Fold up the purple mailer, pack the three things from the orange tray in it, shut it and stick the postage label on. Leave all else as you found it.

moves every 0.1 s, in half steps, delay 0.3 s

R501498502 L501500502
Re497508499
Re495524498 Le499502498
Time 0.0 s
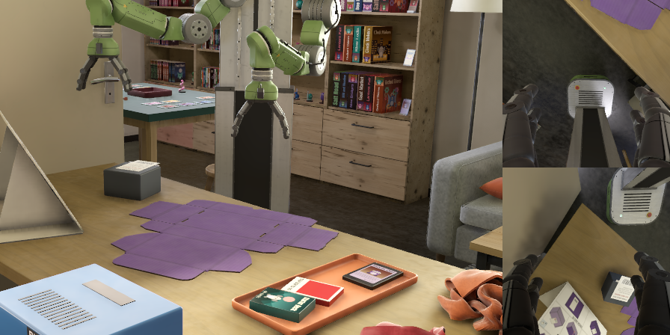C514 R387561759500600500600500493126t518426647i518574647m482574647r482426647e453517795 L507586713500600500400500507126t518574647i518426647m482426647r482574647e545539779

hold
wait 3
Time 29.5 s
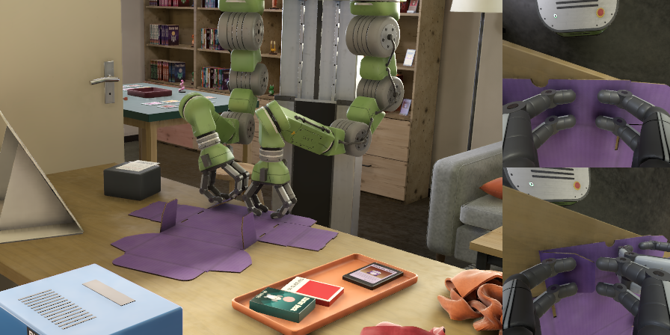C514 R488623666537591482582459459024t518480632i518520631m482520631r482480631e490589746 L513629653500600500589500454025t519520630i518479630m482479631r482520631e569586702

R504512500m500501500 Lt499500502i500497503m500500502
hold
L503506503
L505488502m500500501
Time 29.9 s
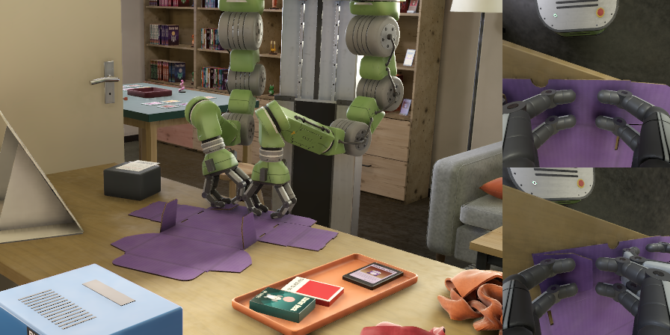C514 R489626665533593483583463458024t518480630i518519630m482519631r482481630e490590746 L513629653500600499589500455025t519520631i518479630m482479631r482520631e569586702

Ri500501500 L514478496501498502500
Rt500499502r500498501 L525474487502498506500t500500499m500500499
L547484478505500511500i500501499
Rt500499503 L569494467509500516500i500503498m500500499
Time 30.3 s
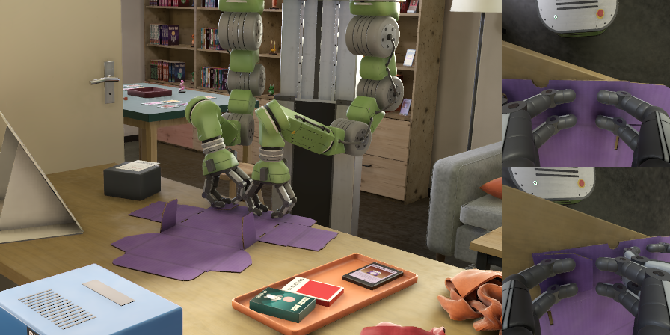C514 R489626665533593483583463458024t518480630i518519630m482520630r482481630e490590746 L513628653500600500589500455026t518520632i518478632m482480632r482520631e569585702

R504512500 L581500460510500520500
Rr500498502 L583500459510500520500i500502498
L572502466507500517500
L554506473505500513500
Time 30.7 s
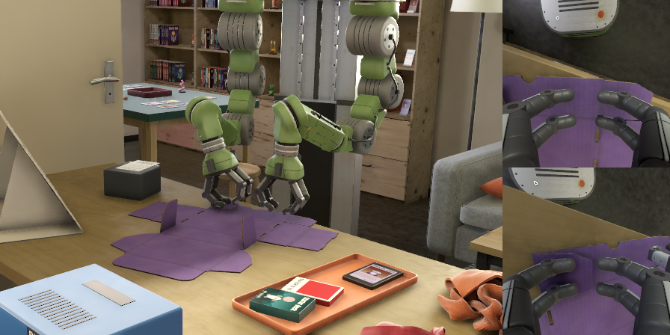C514 R489626665532593483583464458025t518480630i518520630m482520631r482480630e490590746 L522624649492600504589508455026t518520631i518478632m482480631r482520631e574585703

L532514482503500507500
L512526493
L500526500
L491514504
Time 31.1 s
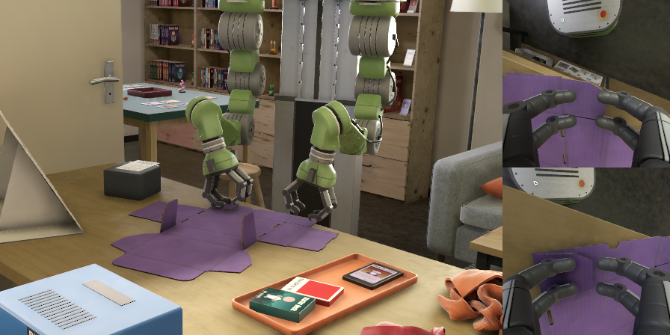C514 R490625665532593483583464458024t518480630i518520630m482520631r482480630e490590746 L536625642479597510587523456024t518520631i518480631m482480631r482520631e578585703

Rt500499503 L488506507
L484504509t500499499
L484506509503500501500
L486506508r500496501
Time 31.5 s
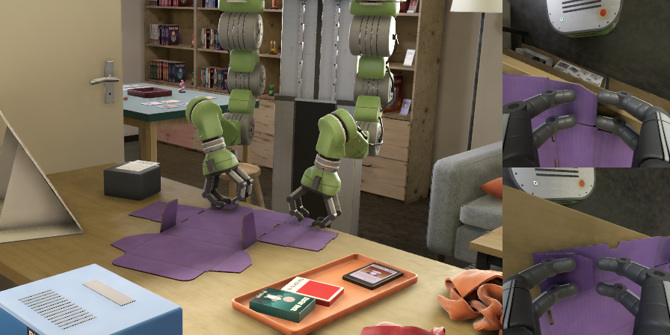C514 R490625665532593483583464458024t518480630i518520630m482520631r482480630e490590746 L537628641479597510587524457025t518521631i518480631m482480631r482520630e579587704

L488500507t501494498r500495500
L486490508r500494500
L484478509t501492497r500492499
L480466510t500490496r500490499
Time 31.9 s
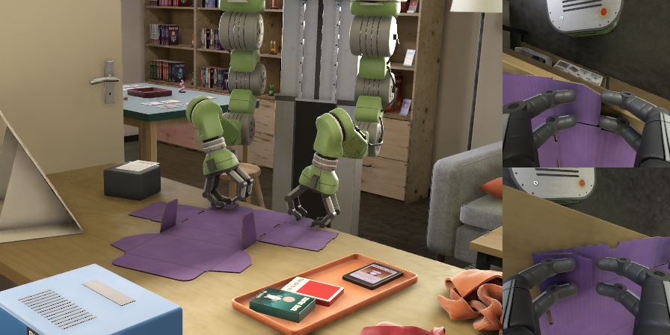C514 R490625665532593483583464458025t518480631i518520630m482520631r482480631e490590746 L537628641479597509587523457028t518524632i518480631m482480631r482524631e579587704

L476460514t500489495r500489498
L468460518t500488495r500488498
L464466522t499489494r500488498
L456474525t499490495r500489499
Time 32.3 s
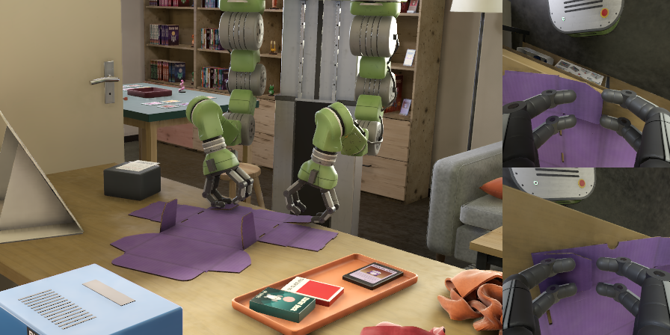C514 R490625665532593483583464458025t518480631i518520630m482520631r482480631e490590746 L535624642479597509587523457029t519525633i518480631m482480631r482526632e578585703

L452486526
L454492524t500498499r500498504
Re501508508 L455498523506500504500t500504502r500504507e493496499
L455506523509500511500t500507503r500507508
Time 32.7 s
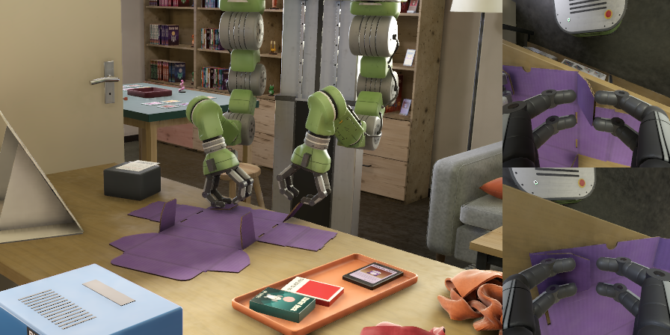C514 R490625665532593483583464458024t518480631i518520630m482520631r482480631e490590746 L530615645478597509587523457019t518515628i518480631m482480631r482515626e577582702

L459520521510500520500t500506503r500510508
L463532520513500525500t500504502r500511506
L466538516511500521500r500508503
Rt500497503 L471542514r500506501
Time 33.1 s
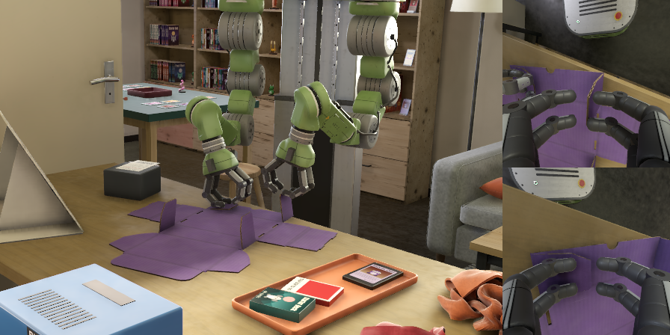C514 R489625665532593483583464458023t518481631i518520630m482520631r482481631e490590746 L520613649475596512586527457020t518516629i518480631m482480631r482511628e575581702

L477542512500500500500r500504500
L482540510496500495500r500502499
Rr500497501 L487530505496500495500r500501499
L495518504498500496500r500501500
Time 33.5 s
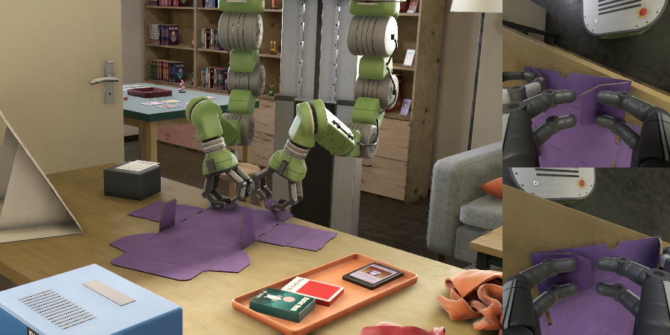C514 R489625665532593484583464458024t518481631i518520630m482520631r482480631e490590746 L513621653463591518582541459024t518520631i518480631m482480631r482521633e576588703

L497514503r500501501
L497514503r500501501
hold
R497502503499500498500 Lr500500502
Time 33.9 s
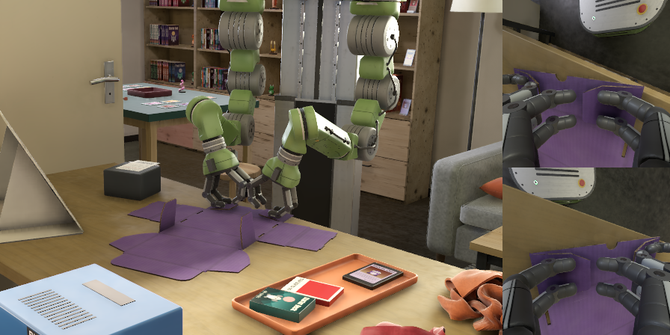C514 R490625665532593483583464458024t518480631i518520630m482520631r482479631e490590745 L511625654467593515583537458024t518520630i518480631m482480631r482521630e575590703

R486480508501500502500t500497503r500499502
R471454514503502507500 Lt500499502
R462434518508502514500r500501500 Lr500500502
R463434515508500514500t500501499r500502499 Lt500500502
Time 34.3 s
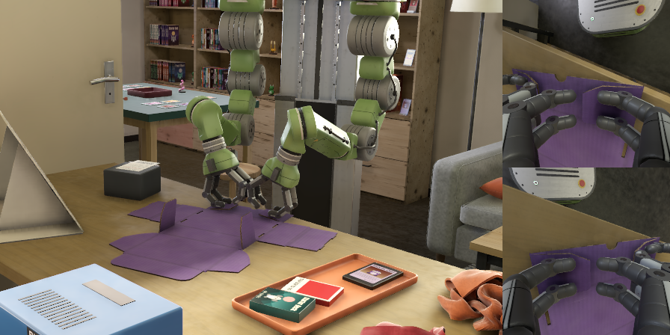C514 R490625665532593484583464458024t518480631i518520630m482520631r482479631e490590745 L511626654468593515584536458024t518520630i518480631m482480631r482521630e575590703

R472440505504500509500t500502497 Lr500501502
R484460487504500509500r500501499 Lt500501502
R494482464509500516500t500502498
R503498440514500522500
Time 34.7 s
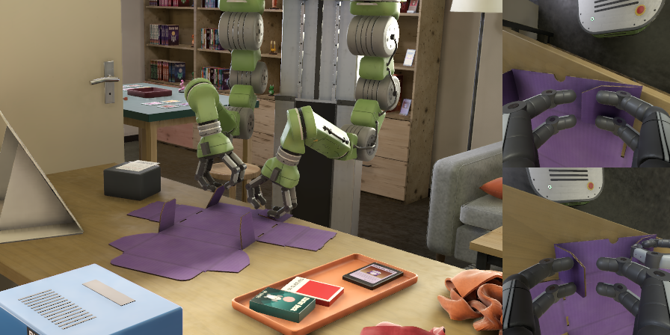C514 R483614668525596487586472457027t518477633i518520630m482520631r482479632e489583744 L510626654468593515584536458023t518519630i518480631m482480631r482520630e575590703

R509508423513500527500 Lt500502502r500501503
R510520414511500526500
R508536414508500518500
R502552421503500512500
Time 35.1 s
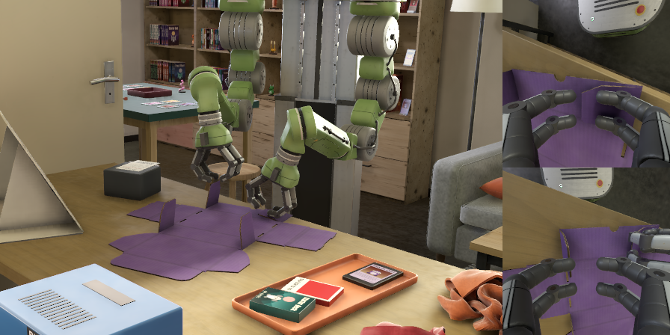C514 R481609662514599493588484455024t518480630i518520630m482520631r482480631e488577735 L510626654468593515584536458023t518519630i518480631m482480631r482520630e575590703

R498562434500500504500 Lt500503503
R497562451 L503498501503502501500
R497556471 L513474495501502497500
R499548487 L527448487496502491500
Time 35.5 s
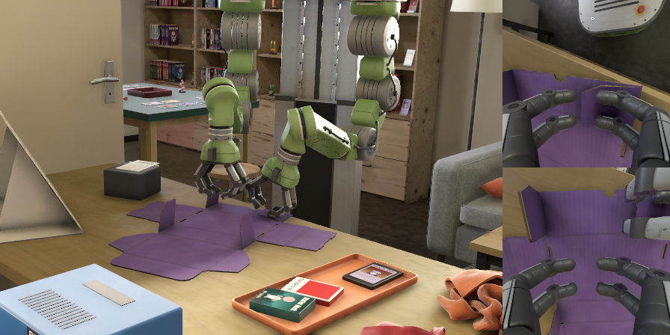C514 R482616645500600501589500455024t518480630i518520630m482520631r482480631e488577717 L510626654467593515584536459023t518519630i518480631m482480631r482520630e575590703

R502542499 L537428485492500486500t500500499r500500499
R502532504 L536430483490500482500t500499498r500500498
L528444480490500482500
Rt500500502 L517466473492500480500t500499499r500500499
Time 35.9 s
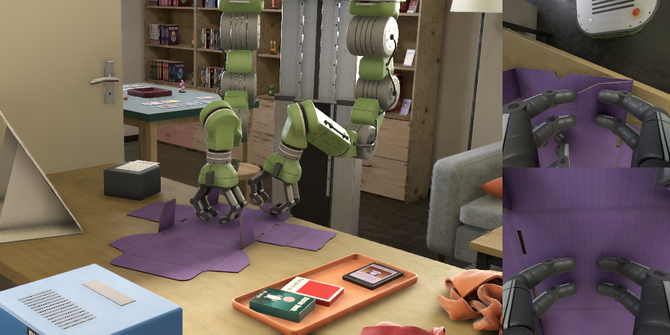C514 R481628637500600501589500455024t518480630i518520630m482520631r482480631e488581712 L513621652471594515584533458026t518522633i518480631m482480631r482521633e574587702

Ri500501502m500501502r500500502 L508486468488500472500
Ri500501503 L503504471486500471500
Rt500500503 L501518476488500477500
L502532484494500485500
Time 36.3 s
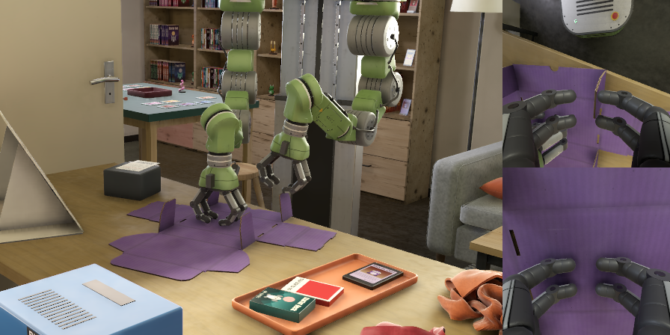C514 R481629637500600499589500455024t518480629i518520629m482519629r482480629e488582712 L520609648483598508588519456025t518520631i518480631m482480631r482520631e572578700

Rm500502503r500500503 L501540493497500493500
Ri500501504 L501536497
Rt500499504i500502504 L499520498
Rm500503503 L499506498
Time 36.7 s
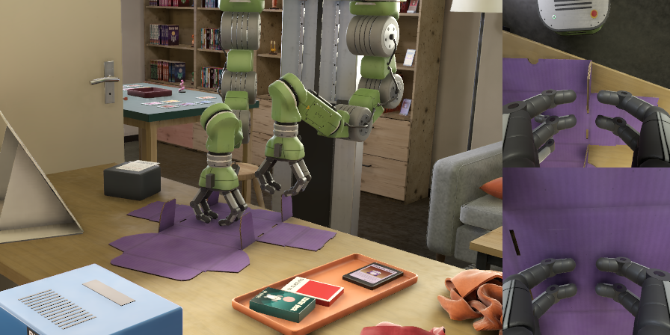C514 R481629637500600499589500455024t518480629i518519629m482519630r482480630e488582712 L521612643499600501589501455024t518520631i518480631m482480631r482520631e568575697

hold
hold
Rm500504502
Ri500503503
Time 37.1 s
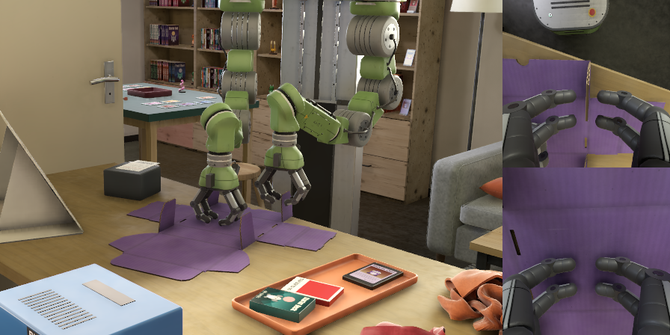C514 R481629637500600499589500455023t518480630i518519630m482519630r482480630e488582712 L521617643500600500589500455024t518520631i518480631m482480631r482520631e569578698

L498502496
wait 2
Ri500503504m500505503
hold
Ri500504504 Lt500497500i500503500m500503500r500497500
Rr500499503 Lt500495500i500505500m500505500r500495500
Lm500505500r500495500
Rt500498504 Lt500496500i500505500m500505500r500494500
R502530506r500499502 Lt500497500i500505500m500505500r500494500
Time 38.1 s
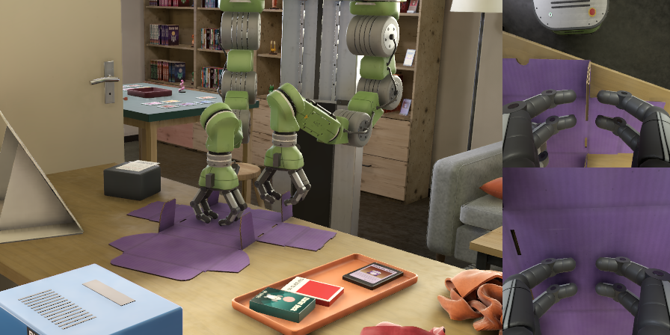C514 R481629637500600499589500455023t518480630i518519630m482519631r482480631e488582712 L521617643500600500589500455023t518520631i518480630m482480631r482520631e568579698

Rm500505502 Lt500497500i500505500m500505500r500494500
Rr500498502 Lt500497500i500505500m500505500r500494500
Ri500505504m500505502 Lt500496500i500505500m500505500r500494500
Rt500497503m500505502 Lt500496500i500505500m500505500r500494500
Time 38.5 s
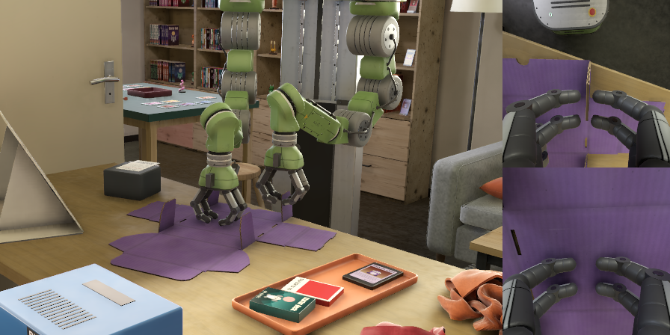C514 R481629637500600499589500455023t518481631i518519630m482519631r482480631e488582712 L521617643500600500589500455012t518514631i518486631m482486631r482513631e568579698

Lt500496500i500505500m500505500
L500500494t500495500i500504500
L492496482t500495495i500509494m500510493r500490493
Ri500506504 L482490468t500489491i500518486m500518486r500481485e480484474
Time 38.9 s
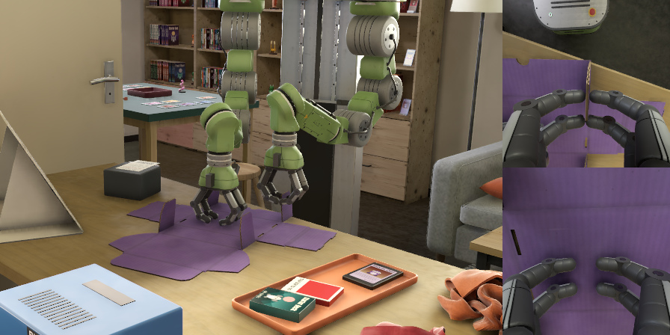C514 R481629637500600499589500455023t518480631i518519630m482520631r482480631e488582712 L521617643500600500589500455002t518510631i518492631m482492631r482507631e568579698

L478494457t500485486i500525478m500524478r500475477e475482467
L476498452i500523481m500523481r500476480e474486463
R501530508i500506504m500503503 L476504452t500484488i500525480m500524481r500475480e475492465
Ri500507504 L476512454498498501500t500484489
